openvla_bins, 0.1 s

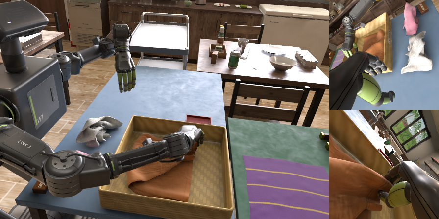R 93 134 955, 29 59 75, 20 -81 56, 7, tips 16 39 123, 21 61 126, 5 61 125, -12 56 122, -27 58 109. L -181 -100 1103, -5 85 53, -26 -52 81, 52, tips 15 -14 124, 21 -80 125, 4 -80 125, -12 -81 122, -28 -83 109. Base. Camera 667, 5 -85 -52

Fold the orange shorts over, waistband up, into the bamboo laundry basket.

128 130 127 124 127 129 0 128 128 128 128 128 128 128 128 128 128 128 128 128 128 128 128 128 128 128 128 128 137 128 128 128 128 128 128 128 128 128 128 128 128 128 128 128 128 128 128
